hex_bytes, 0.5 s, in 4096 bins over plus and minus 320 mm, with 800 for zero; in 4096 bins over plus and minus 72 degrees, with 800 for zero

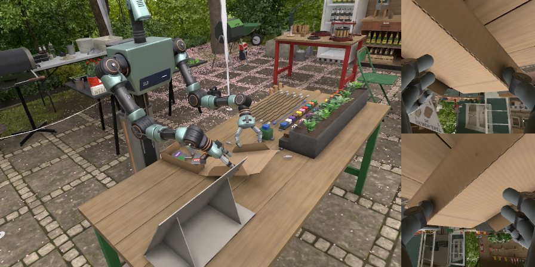R 86 713 1010, 68 72 16, -26 3 97, 83, tips 0 -52 145, 12 49 147, -12 49 146. L 192 713 1157, 4 71 -71, 100 -2 4, 82, tips 0 51 145, 12 -48 146, -12 -49 147. Base. Camera 832, -4 48 88, 100 8 0

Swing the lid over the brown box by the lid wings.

7917D07D073F823A7E7DD80080F7FE80080080080080080078B82E7D48BB82457B7BF8007FA7FF800800800800800800800800800
